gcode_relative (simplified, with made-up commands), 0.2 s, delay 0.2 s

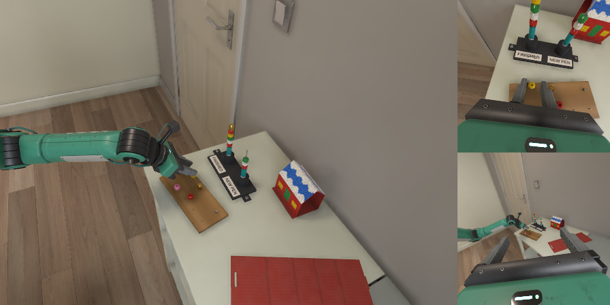R 447 -105 382, 45 88 -17, 89 -45 4, 110. L 618 459 58, 68 15 -72, 22 -97 0, 30. Base. Camera 557 -126 737, 20 67 -72, 97 -22 7

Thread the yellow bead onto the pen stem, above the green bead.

T2 G91 G1 X-0.5 Y-0.6 Z-0.2
